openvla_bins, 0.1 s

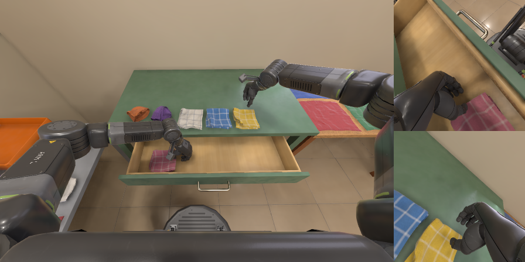R 260 -154 706, 0 67 74, -2 -74 67, 40, tips 15 19 125, 21 74 125, 4 74 125, -12 75 122, -27 77 109. L -90 138 704, -42 55 72, -91 -24 -34, 25, tips 15 -27 125, 21 -67 126, 4 -67 125, -12 -67 121, -27 -69 109. Base. Head 0 52. Camera 1417, 0 -60 -80

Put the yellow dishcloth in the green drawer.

128 128 128 128 128 128 107 128 128 128 128 128 128 128 128 128 128 128 128 128 128 128 129 126 126 129 129 127 67 128 128 128 128 128 128 128 128 128 128 128 128 128 128 128 128 128 128 128 128
